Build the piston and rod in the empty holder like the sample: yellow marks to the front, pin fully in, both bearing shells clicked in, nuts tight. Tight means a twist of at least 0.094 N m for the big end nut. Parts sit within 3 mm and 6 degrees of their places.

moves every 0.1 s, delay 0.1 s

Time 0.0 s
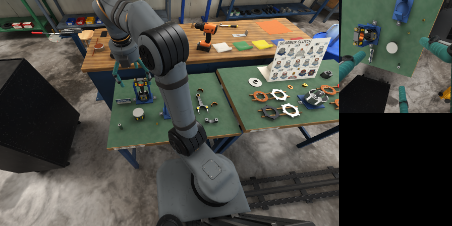C557 R455616368504599512591501459128e492545316

hold
R497508504502503500500
R492521510505508500480
R487533514507511501500
R483540515508511503500
R481545513509511504500
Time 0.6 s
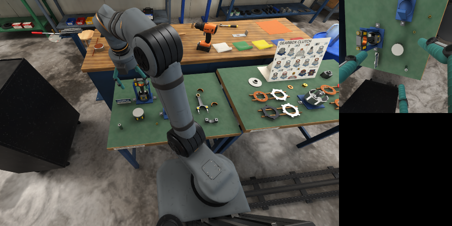C557 R451629374505598520584507447114e487546317

R481549510508511505500
R480552506507512504500
R481554504507514501500
R483555502508516496500
R485555500510519491500
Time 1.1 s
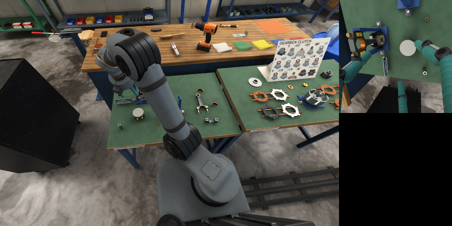C557 R441657377510594532569516429108e471555321

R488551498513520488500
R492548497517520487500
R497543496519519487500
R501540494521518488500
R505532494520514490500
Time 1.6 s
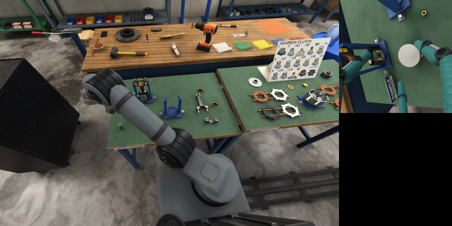C557 R438681375545576547544528415108e443585319

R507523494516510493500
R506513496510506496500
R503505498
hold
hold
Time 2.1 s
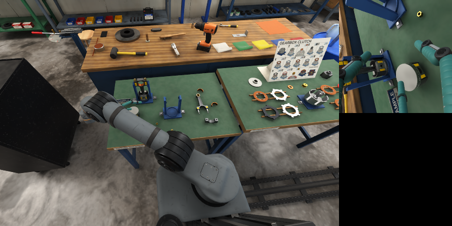C557 R440688373555564554538539416108e437598315

R500500500
R497500502
R484500510500498500500
R472501517500497500500
R470502518500497500500
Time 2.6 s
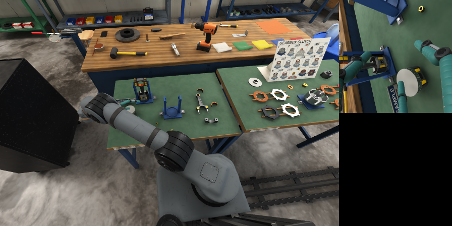C557 R434688377553564555540538417108e436604316

R475504516500497500500
R487510512
R498517510
R504520510
R505518508
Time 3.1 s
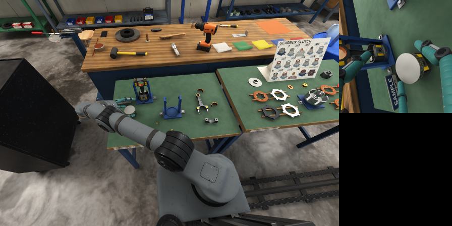C557 R428694384552564556541539418107e437622317

R505514503499499500474
R503508500499500499500
hold
hold
R502504500
